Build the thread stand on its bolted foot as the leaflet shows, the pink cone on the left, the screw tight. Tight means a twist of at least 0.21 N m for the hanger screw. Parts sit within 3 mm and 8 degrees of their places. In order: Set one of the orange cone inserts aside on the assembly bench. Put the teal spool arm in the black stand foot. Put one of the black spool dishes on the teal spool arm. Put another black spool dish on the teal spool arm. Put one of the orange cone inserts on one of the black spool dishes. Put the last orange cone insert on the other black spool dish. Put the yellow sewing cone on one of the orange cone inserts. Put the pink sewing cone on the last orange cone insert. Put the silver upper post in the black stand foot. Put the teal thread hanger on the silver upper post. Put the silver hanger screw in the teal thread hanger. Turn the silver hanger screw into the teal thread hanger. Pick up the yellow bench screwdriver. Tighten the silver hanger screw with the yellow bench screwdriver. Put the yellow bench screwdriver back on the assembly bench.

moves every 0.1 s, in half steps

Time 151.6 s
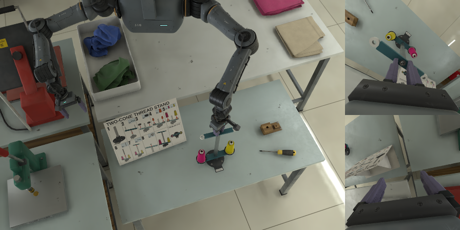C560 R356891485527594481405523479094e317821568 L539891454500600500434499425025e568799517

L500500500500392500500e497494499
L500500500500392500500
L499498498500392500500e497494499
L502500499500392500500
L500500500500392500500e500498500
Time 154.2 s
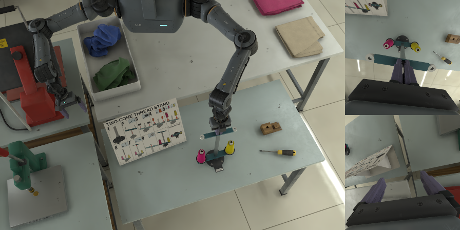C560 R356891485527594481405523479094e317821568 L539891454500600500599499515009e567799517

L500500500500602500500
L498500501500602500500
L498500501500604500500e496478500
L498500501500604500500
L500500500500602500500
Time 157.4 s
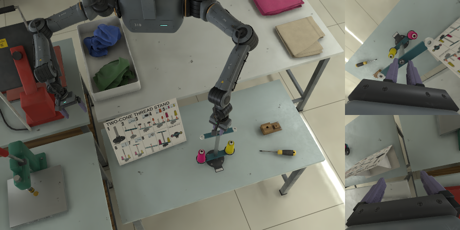C560 R356891485527594481405523479094e317821568 L539888454499600501418499557025e565791517

L514444506497490499500
L525436510496482497500
L538438517496476497500
L544442520495470496500
L549444522495466496500
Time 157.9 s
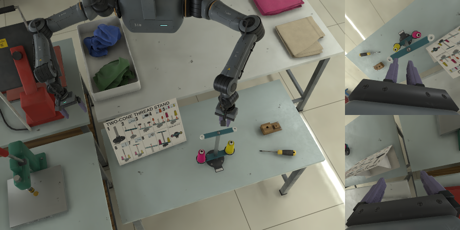C560 R356891485527594481405523479094e317821568 L547872457502600497409503541025e573784525

L549442522494466496500
L549442522494466496500e527470540
L551444521495466496500e521470536
L549444522495466496500e518470536
L550444524495466494500e515468537
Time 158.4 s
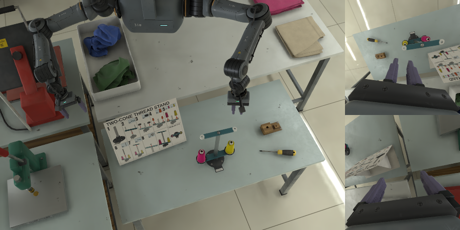C560 R356891485527594481405523479094e317821568 L560856463507599493401508508025e581777536

L549444522495466494500e512470537
L547446521495468496500e508468534
L542450516494472496500e503462532
L531464513496478497500e501472524
L521478510499486498500e497482513
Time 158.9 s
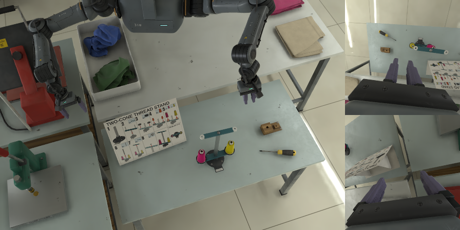C560 R356891485527594481405523479094e317821568 L572842469513599490403511480025e583768545

L509490504
L503496501
hold
hold
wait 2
B498503497
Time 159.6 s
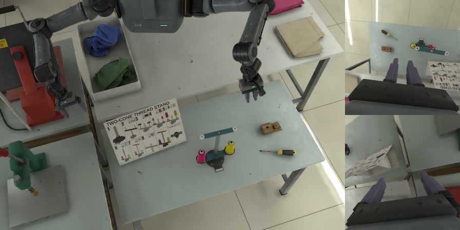C560 R355891485527594481405523479094e317821568 L574841469514599491403512478025e583767546

B493512487
B487524473
B482536460
B477545451
B475551445
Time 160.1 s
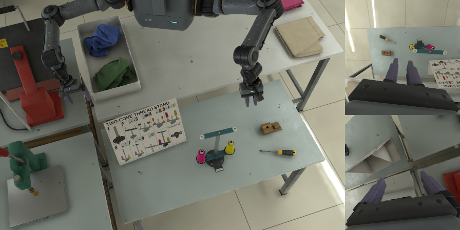C560 R359891508524594478403523492094e330821591 L573841462513599489401512491025e591767538

B474553443
B475551444
B477546450
B481538459
B486526470
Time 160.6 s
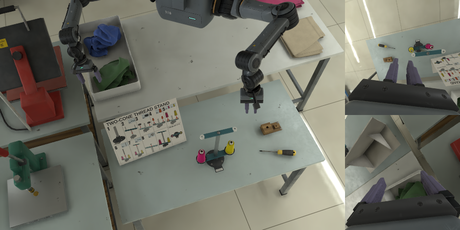C560 R370891538520594473403523511094e358821627 L572841453511599487401512510025e604767523

B493513484
hold
hold
hold
hold
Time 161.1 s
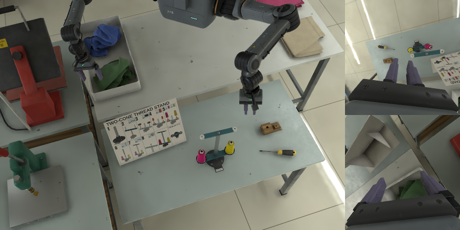C560 R370891540519594473403523512094e362821631 L571841452510599486401512512025e605767521

hold
hold
hold
R500510500e500508500 L500508500e500508500
R500524500e500524500 L500524500e500524500
R501538502e500538500 L500540500e500538500
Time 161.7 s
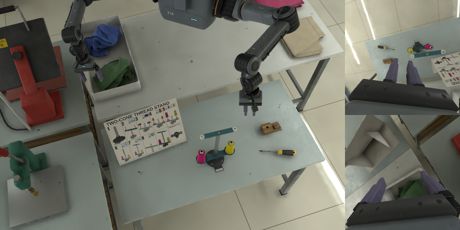C560 R371895540519594473403523512094e362823631 L571845452510599486401512512025e605770521

R500548500e500544500 L500550500e502546499
R500550500e500544500 L500550500e502546499
R500544500e500542500 L500544500e502542499
R500540500e500540500 L500538500e500538500
R500540500e500538500 L500538500e500538500
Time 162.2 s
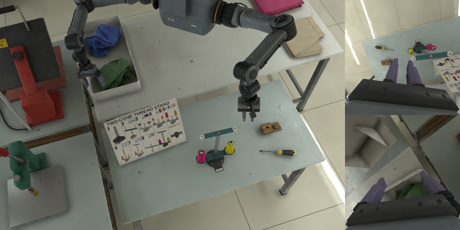C560 R371907540519594473403523512094e363835631 L571857452510599487401512512025e605782521

R500538500e500538500 L500538500e500538500
R500530500e500536500 L500532500e498536501
R500518500e498528501 L500518500e497526504
Le498512501
hold
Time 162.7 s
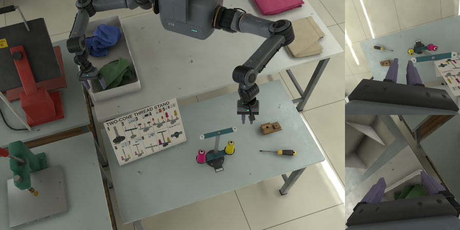C560 R371912540519594473403523512094e362843631 L571863452510599486401512512025e605790521

hold
hold
hold
L488508490498498501531
L476518476496496505500
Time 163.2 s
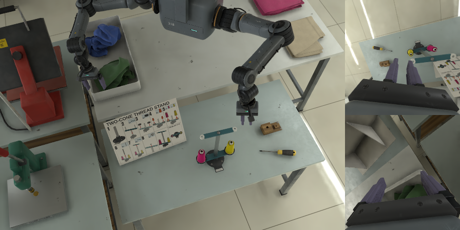C560 R371913540519594473403523512094e362842631 L569864450510598486401511510025e604790520

L462532461493494508500
L450548447490488512500
L449562441489482514500
L457572443490476516500e483548466
L474580450491472518500e496564471
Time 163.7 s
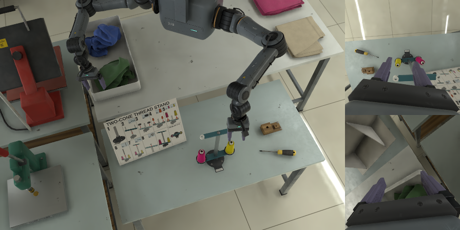C560 R371913540519594473403523512094e362842631 L557880436500598479400499494056e598797512

L491584457492468515500e504568478
L509584466494466514500e510564484
L522582473495464512500e515562490
L538584483497462508500
L549584490498464505500
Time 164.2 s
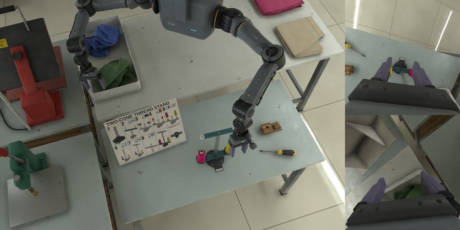C560 R371913540519594473403523512094e362842631 L563903429498597475408488461056e599814507

L558580495497464504500
L565580500499464503500
L571578506500464500500
L576574513499464498500
L579570518501466497500
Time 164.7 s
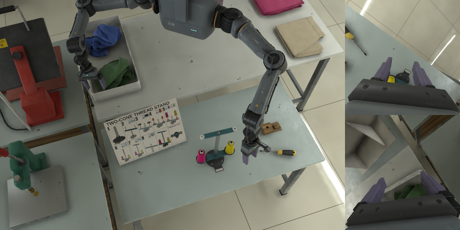C560 R371913540519594473403523512094e362842631 L582925430507597475427488433056e604825509

L583568522501466497500
L584566529502468495500
L586562532501468493500
L585558535501468493500
L587554538503470492500
